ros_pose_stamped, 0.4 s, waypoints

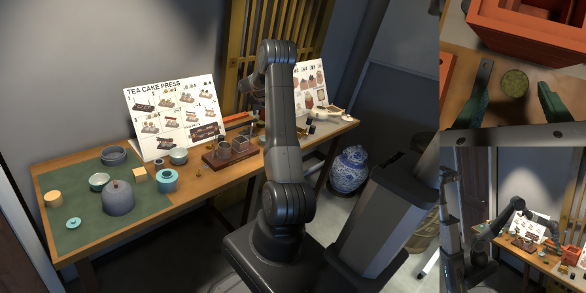R 599 -435 873, 14 -37 -92, -93 -36 0, 62. Base. Camera -210 476 1472, 64 -52 -56, -59 -81 7
pose: {position: {x: 0.5992, y: -0.4350, z: 0.8726}, orientation: {x: 0.808, y: -0.555, z: 0.163, w: 0.115}}
gripper: {position: 0.0618}
base: {forward: 0.0000, left: 0.0000, turn_left: 0.000}

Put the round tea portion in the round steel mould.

pose: {position: {x: 0.6001, y: -0.4465, z: 0.8301}, orientation: {x: 0.807, y: -0.555, z: 0.166, w: 0.113}}
base: {forward: 0.0001, left: -0.0001, turn_left: 0.000}
